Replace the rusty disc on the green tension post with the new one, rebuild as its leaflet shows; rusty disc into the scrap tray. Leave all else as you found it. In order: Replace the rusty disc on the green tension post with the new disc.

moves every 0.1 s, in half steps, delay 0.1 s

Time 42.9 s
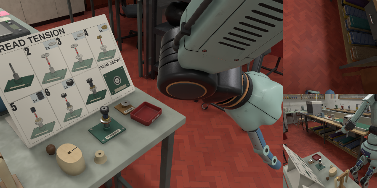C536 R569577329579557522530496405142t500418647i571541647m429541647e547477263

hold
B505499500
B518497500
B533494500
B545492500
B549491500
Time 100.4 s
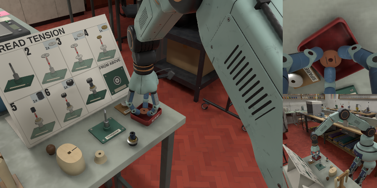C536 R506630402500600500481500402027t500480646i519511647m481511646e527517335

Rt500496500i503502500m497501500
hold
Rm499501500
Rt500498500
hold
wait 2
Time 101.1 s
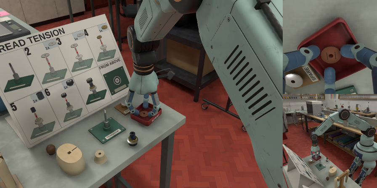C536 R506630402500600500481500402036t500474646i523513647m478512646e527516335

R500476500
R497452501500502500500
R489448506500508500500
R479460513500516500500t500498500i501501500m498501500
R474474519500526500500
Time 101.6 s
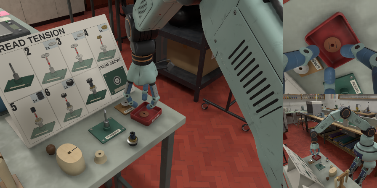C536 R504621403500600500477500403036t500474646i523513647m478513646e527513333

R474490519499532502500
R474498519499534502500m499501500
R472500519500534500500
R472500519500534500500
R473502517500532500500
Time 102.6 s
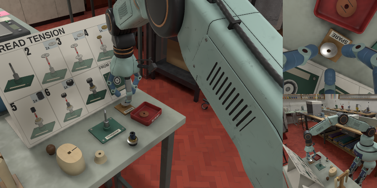C536 R490622413500600500429500430040t500472646i524514647m476514647e521526338

R497508501
R500500500500500500500
hold
hold
R502512501
R502524501
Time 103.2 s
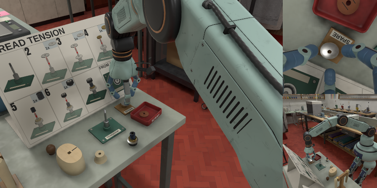C536 R490624413500600500428500431040t500472646i524514647m476514647e520528339

R500528500
R499522502
R500512500
hold
hold
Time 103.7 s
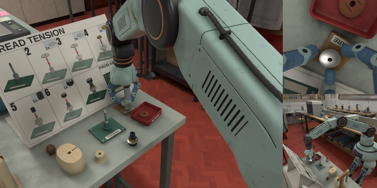C536 R490630413500600500428500431040t500472646i524514647m476514647e520531340

Rt500505500i495497500m504497500
hold
Rm504498500
Rt500505500i495497500m505498500
Ri495497500m505498500
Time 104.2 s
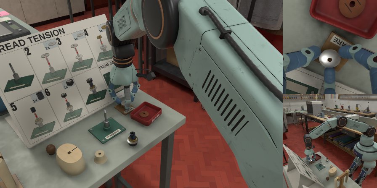C536 R490630413500600500428500431030t500477646i519511647m479512647e520531340

Rt500501500i498499499m501499499
Rt500503498i494497497m505497497
Rt500507497i490494495m509494495
Rt500509496i489493494m512493495
Rm511494495
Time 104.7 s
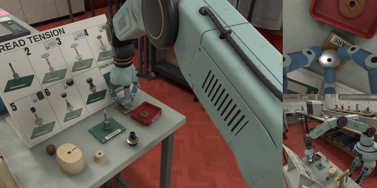C536 R490630413500600500428500431027t500478646i517510647m481511646e520531340

hold
Ri490495495
Rm510493495
R500496500
R500472500
R498444499
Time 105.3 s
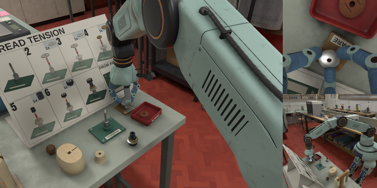C536 R490629413500600500428500431026t500479646i517510646m481511646e520531340

R496424489500498500500
R492422479500492500500
R487440470500480500500
R486468468498470499500
R484484465498466499500
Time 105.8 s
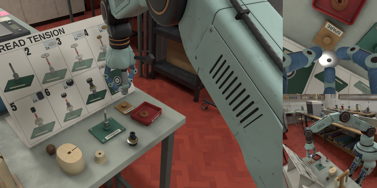C536 R488612409500600501434501425026t500479646i517510646m481511646e520519334

R482490462500464500500
R482492460500464500500
R484490461498464499500
R482492462498462499500
R482494462500464500500
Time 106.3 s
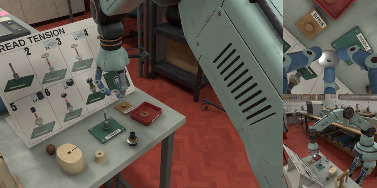C536 R483609399500600500462500407026t500479646i517510646m481511646e519511328

R482492460500464500500
R482492460500464500500
R483496462498464499500
R484502465498466499500
R488518473500478500500
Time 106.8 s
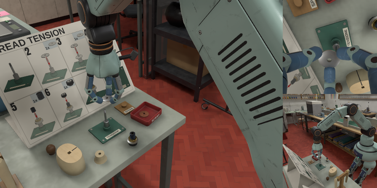C536 R478607388500600500497500400026t500479646i517510646m481511646e518505321

R494530484
R498522495499498502500
hold
R500500500
hold
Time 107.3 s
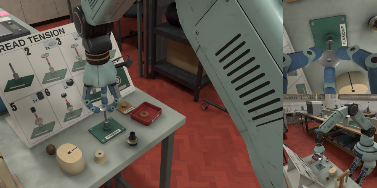C536 R477612384500600500507500400026t500479646i517510646m481511646e517505321

hold
R500504500
R501506498i491495496m510493495
R501508498
R500508500
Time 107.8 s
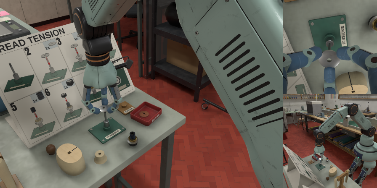C536 R477612384499600500507500400026t500479646i517510646m481511646e516505321

R500508500
R500508500
hold
R500502500
hold
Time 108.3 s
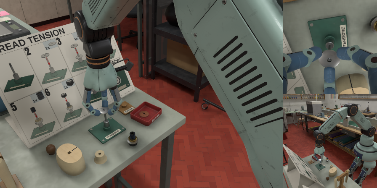C536 R477614384500600500507500400026t500479646i517510646m481510646e516506321

hold
R500504500
R500508500
R500512500
R500512500
hold
